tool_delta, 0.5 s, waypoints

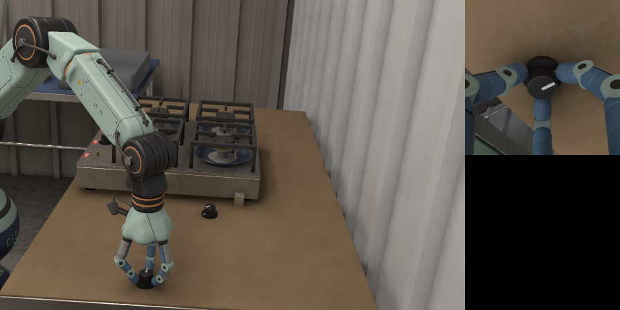R -124 636 931, 0 100 0, 90 0 44, 30, tips 0 -24 147, 20 11 147, -20 11 147. Base. Camera 659, 3 37 93, 100 -7 0

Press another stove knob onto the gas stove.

R500500500500500500479t500513496i483490492m517491493
